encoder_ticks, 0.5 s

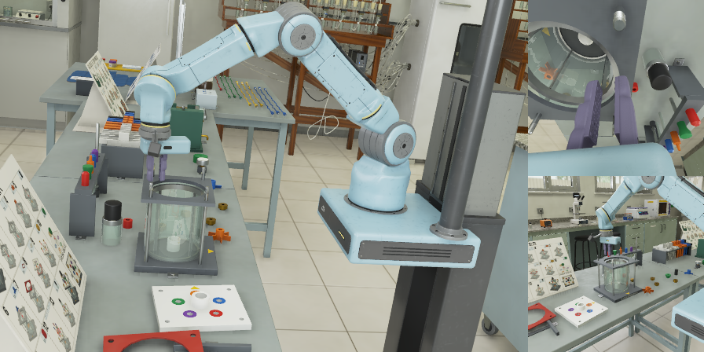R joints -23 46 -18 81 -1 65 60, 642 123 982, -2 0 -100, 98 22 -1, 15. Torso joints 565. Base. Camera 664 1474 1421, -19 -94 -29, -98 16 12
1792,2575,1839,2973,2032,2792,2726,15,565,0,0,2048

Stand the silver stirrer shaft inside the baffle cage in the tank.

1945,2567,1973,2883,1894,2937,2270,26,566,0,0,2048
